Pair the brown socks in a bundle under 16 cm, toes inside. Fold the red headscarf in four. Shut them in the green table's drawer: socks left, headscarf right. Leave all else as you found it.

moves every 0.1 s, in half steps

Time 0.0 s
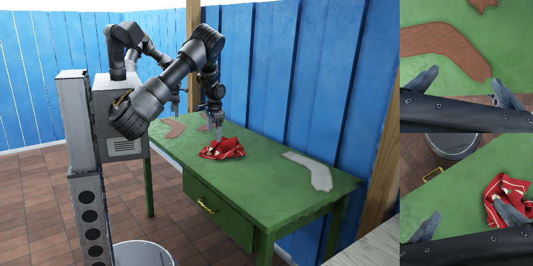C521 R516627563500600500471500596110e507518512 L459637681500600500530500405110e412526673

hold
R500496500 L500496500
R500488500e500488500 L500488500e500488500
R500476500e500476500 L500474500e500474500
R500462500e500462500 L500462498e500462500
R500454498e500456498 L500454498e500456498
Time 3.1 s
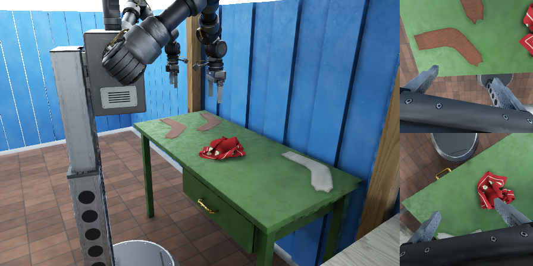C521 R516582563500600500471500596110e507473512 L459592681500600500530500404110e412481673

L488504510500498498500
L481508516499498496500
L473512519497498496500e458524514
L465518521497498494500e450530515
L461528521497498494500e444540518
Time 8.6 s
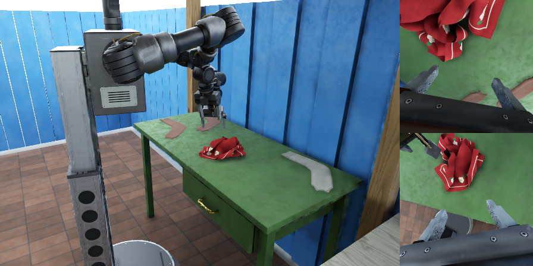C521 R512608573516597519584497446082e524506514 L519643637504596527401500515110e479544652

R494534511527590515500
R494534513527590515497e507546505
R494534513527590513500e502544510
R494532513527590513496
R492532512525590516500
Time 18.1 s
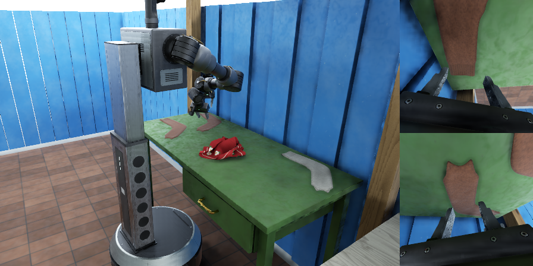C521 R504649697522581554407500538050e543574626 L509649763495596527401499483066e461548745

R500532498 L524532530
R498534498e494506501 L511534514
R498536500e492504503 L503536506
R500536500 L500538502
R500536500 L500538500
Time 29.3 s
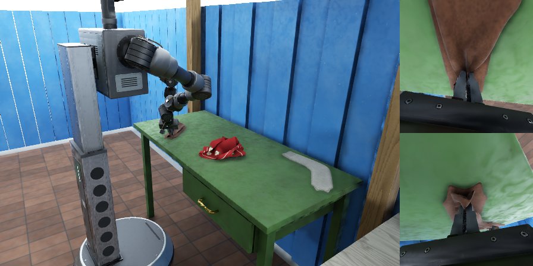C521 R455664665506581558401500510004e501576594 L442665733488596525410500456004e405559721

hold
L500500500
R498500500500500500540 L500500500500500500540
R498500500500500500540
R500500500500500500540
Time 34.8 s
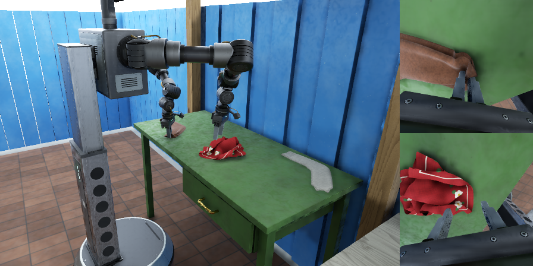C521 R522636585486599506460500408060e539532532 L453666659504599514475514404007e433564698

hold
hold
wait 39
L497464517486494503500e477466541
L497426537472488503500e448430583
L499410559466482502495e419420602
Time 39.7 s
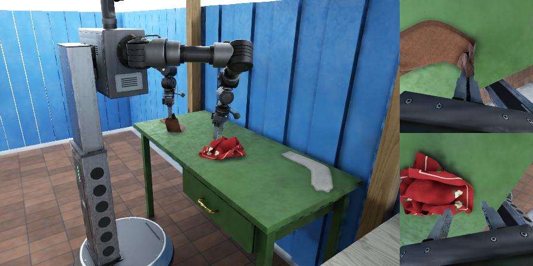C521 R522636585486599506460500408060e539532532 L452644686504597476501476403003e404546725

L496506596475476498500
L495524594477476498500
L496544590479476498500e476524504
L496558588482476499500
L496566588482476499500
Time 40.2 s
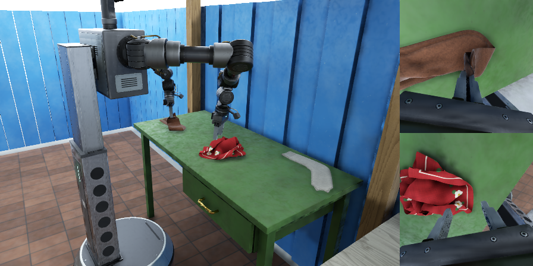C521 R522636585486599506460500408060e539532532 L451653709511591459520458412003e394550728

L497562584484478499500
L498540553490486500500
L498516521
hold
L500498498500498500500
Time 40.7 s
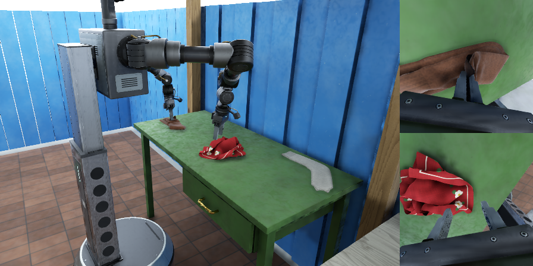C521 R522636585486599506460500408060e539532532 L450660718515588454527452416003e397558725

hold
hold
L500500500500500500532
L500500500
hold
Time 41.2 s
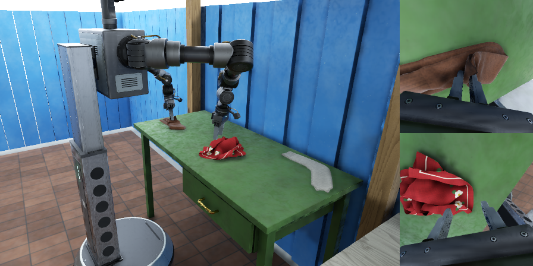C521 R522636585486599506460500408060e539532532 L451660719515588454527452417021e396558725

hold
hold
hold
L498496502502498502500
L496470513509490504500
L491444526516482509500
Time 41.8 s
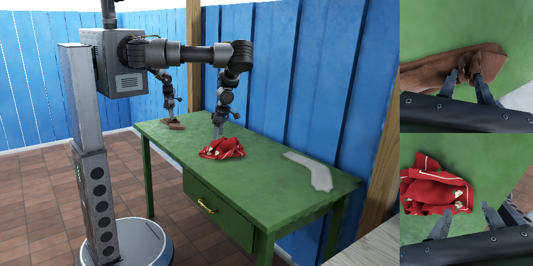C521 R522637585486599506460500408060e539532532 L450658719515589457530454416035e395556726

L482440536521476512503
L473456542523476512513
L465480551523476512500
L456504559523476512515
L449520564523474512500e477494506
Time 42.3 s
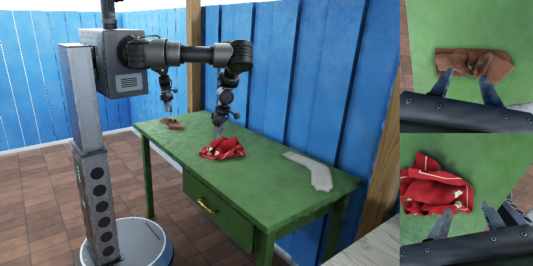C521 R522636585486599506460500408060e539532532 L443649731512597478552475418060e385548731

L449524562521476512500
L467514541514486508500
L484506515
hold
L502500500500500500500
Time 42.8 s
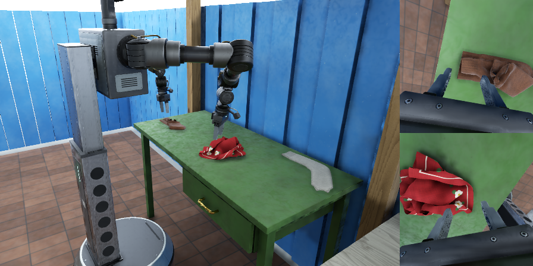C521 R522636585486599506460500408060e539532532 L436653740509599489562486423060e382548731

hold
L500504498
L502524491
L505548483500502500500
L507558482500504500500
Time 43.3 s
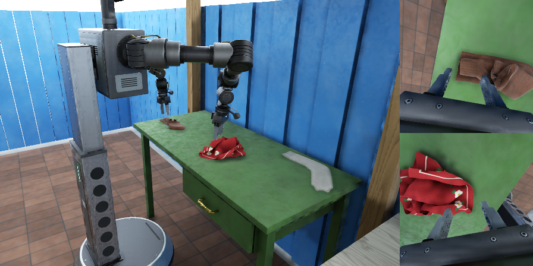C521 R522636585486599506460500408060e539532532 L437658738509599489561486422060e384551730

L505552485
L502540491500502500500
L499528496
L498514500
hold
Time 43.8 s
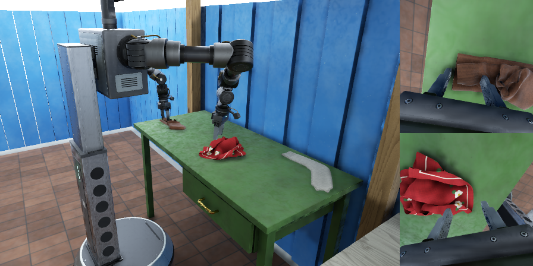C521 R522636585486599506460500408060e539532532 L437666737509599489560486421060e387557728

L498506500500500500460
L498506500498500500460
L498506500498500500460
L500506498498500498460
L503504495500500498490
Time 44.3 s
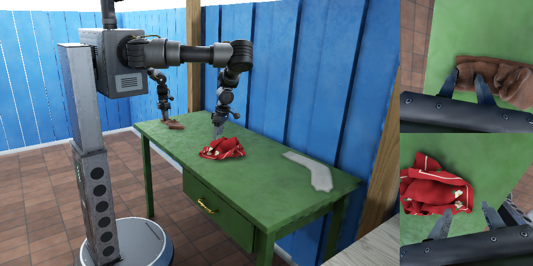C521 R522636585486599506460500408060e539532532 L437667737508599489560486421029e387557728

L500504498500500500490
L498504500500500500491
L498504500500500500490
L498504502500500500490
L498504502500500502490
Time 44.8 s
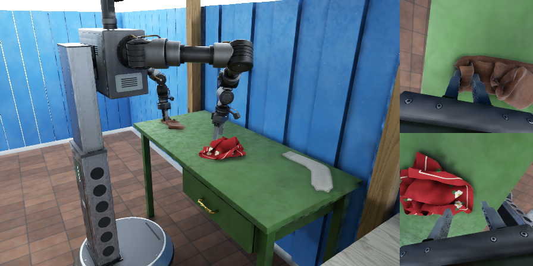C521 R522636585486599506460500408060e539532532 L437667736509599489560486421023e387557728

L498504500500500502490
L498502500500500502490
L498504500500500500490
L498504502500498500493
L498504502500498500493
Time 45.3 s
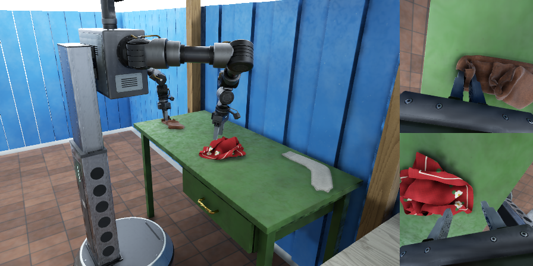C521 R522636585486599506460500408060e539532532 L437666736509599489560486421007e387557728

hold
hold
hold
hold
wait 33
L508468486512502510500e515472505
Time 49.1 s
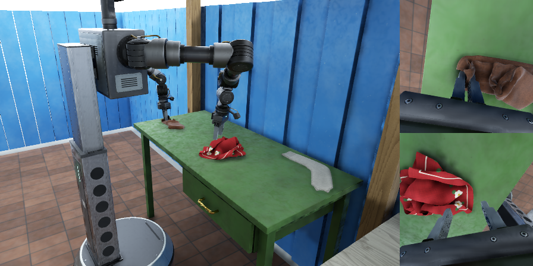C521 R522636585486599506460500408060e539532532 L437666736509599489561486422007e387557728

L517434472524504518500e530450507
L530418456530506521500e551446501
L536428444530506521500e573458488
L543442435528508521500e595472474
L548456428526508520500e612484459
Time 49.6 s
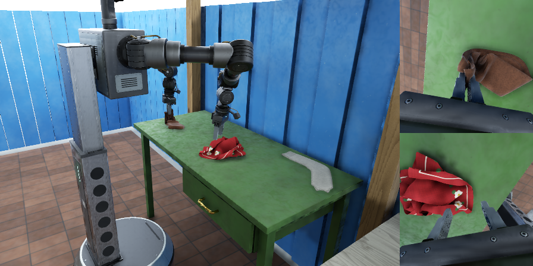C521 R522636585486599506460500408060e539532532 L446649723492599514556517419007e401547727

L551478425524508518500e614498446
L551494423521508514500e620500433
L551516421516508511500e614506424
L549532424512508508500
L549546424507508507500
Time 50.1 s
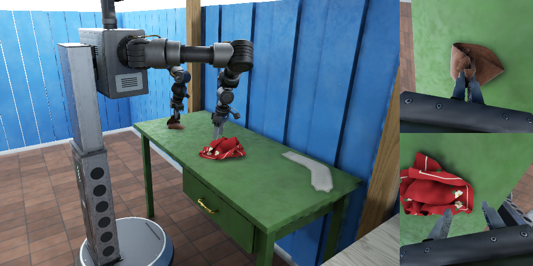C521 R522636585486599506460500408060e539532532 L459652704483594530547534419007e428548710

L544548431505508505500
L530532454505506503500
L511514482
hold
hold
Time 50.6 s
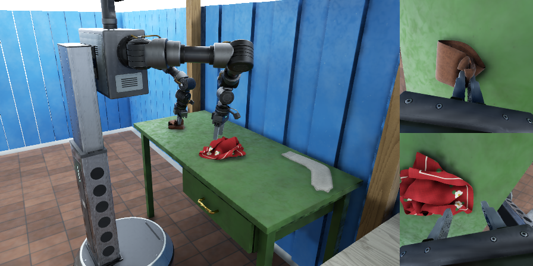C521 R522636585486599506460500408060e539532532 L463657696482593533544537418007e437555698

hold
hold
hold
L500498500500500500528
hold
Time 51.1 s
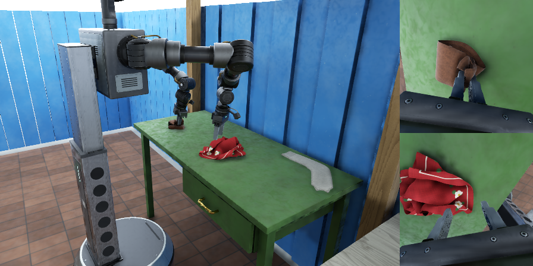C521 R522637585486599506460500408060e539532532 L464657696483593533544537418017e437555698

L500500500
hold
hold
hold
R505500503502492498500 L503480495498508498500
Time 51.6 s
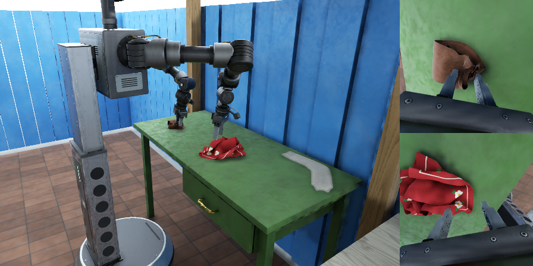C521 R522637585486599506461500408060e539532532 L464657696483593533544537418035e437555698

R512502508503478495500 L507448484491522498500
R518502511505466493500 L515430473489534496500e493436528
R521502512504460491500e500506510 L523438461489538494500
R523504512504460491500e499512504 L531462447489538496503e503474504
R522504510504462491500e499510504 L541486435487538496500e517486485
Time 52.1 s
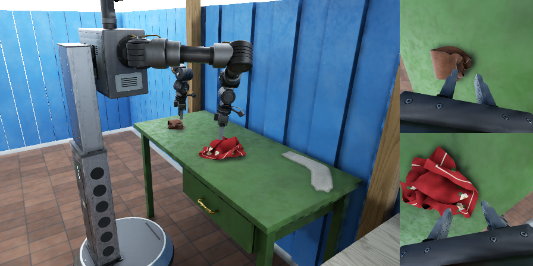C521 R527637588491599506491505401060e539533534 L469644686495596527518527406035e436544703

R522504510504462491500e499500506 L545502426487538496505e522500476
R523502512506462491500 L549506424487538494500e525500471
R521504512506462491500 L547508424487536494500
R519502513504462491500 L545506425489536494500
R521502512504460491500 L547506422489538494503
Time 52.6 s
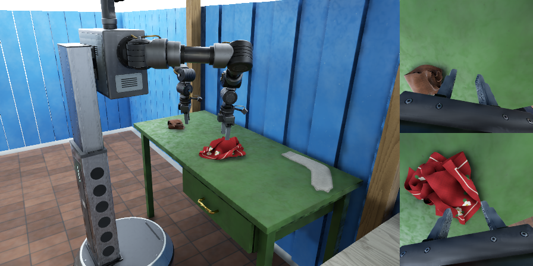C521 R532638591496600508525509404060e539532535 L481645666507598516487517402043e442545695

R523504512504460491500e500506500 L547508424487538494500e512508479
R523504512506462491500e499512494 L549508424487538494500e522508465
R521504512504462491500e499508496 L549508424489538494500e522506463
R520502510504462491500e502502502 L549506422489538494504e523508459
R520504510504460491500e500498502 L547506424487538494500e521508461
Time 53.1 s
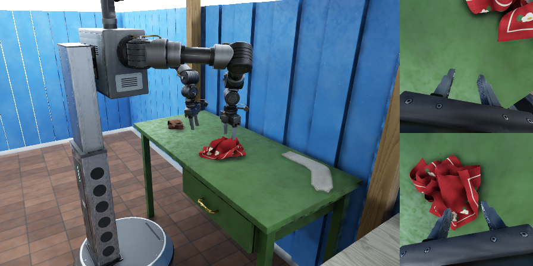C521 R538639594500599512557510419060e539534536 L493647647514599502455508411047e448547686

R521504512506462491500e500496502 L545506425487536494500e521508459
R521504512506462491500e500498502 L545508426487536494500e522508455
R521502512504462491500e499506496 L547508424487538494503
R522502510504462491500e498516490 L549506424489538494500
R520504510505460493500 L549506422489538494500
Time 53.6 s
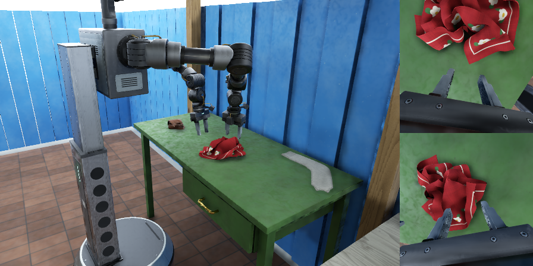C521 R543640597503598517582507443060e539535535 L505649627516598486428502430050e454549673

R522504510506462491500 L547506424487538494500
R520506510504462491500 L534510441489530496500
R521500514504462491500 L519500470
R521500514504460491500 L505500493500504498503
R519502513506460491500e501512494 L498500502500500498500
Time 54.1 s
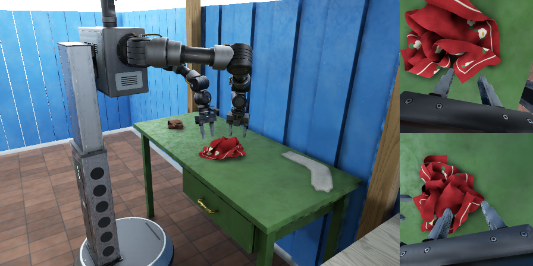C521 R549641600504597522597502476060e538535536 L511650617515596477417500444051e456551662

R516502509505470493500e500518490
R509502502e501514492
R504498501502496500500 L502496500
hold
R498498500500500500500
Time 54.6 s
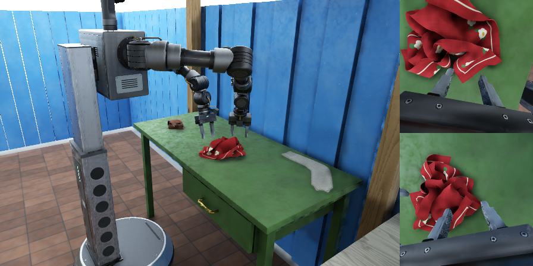C521 R551641601503597525599501486060e539538534 L511650617516596477418500443053e456552664

hold
hold
hold
R502530500 L500530502
R502558502 L502558502
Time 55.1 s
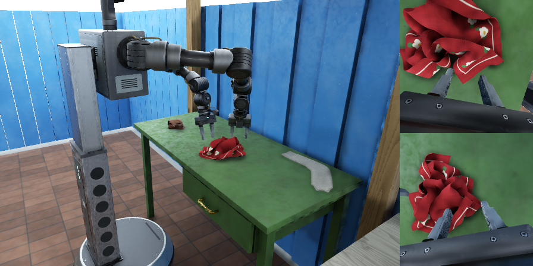C521 R551645601503597524599501485060e538539535 L511654617516596477418500443053e456553663

R504572499 L502570502
R504564501 L503564504e489558472
R502548500 L500548502
R500530500 L498532500
R498514500 L500514500
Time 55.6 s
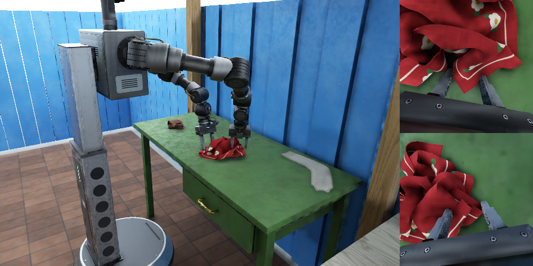C521 R551658601503597525599501485060e537549539 L512666618516596477418500443053e454565657

L500506500500500500497
hold
R502500500500500500460 L500506500500500500490
R502500500500500500460 L500506502502500500490
R502500500500500500460 L500506502502500500490
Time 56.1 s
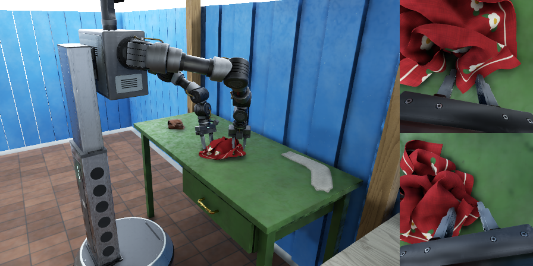C521 R551658601503597525599500485037e537549539 L512666618515596477417499444034e454565656

R500500502500500500460 L500506502502500500490
R500500502500500500490 L500506502500500498490
R500500502500500500492 L500506502500500498490
R502502500500500500495 L501506504502498500490
L501506504502498500490
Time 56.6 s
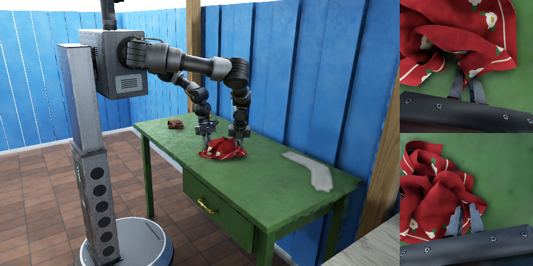C521 R551658601503597525599500485008e537549539 L511666618515596477418500443011e454565656

L500506502502500500493
L500506502500500500494
R500500502 L500506500500500500500
hold
hold
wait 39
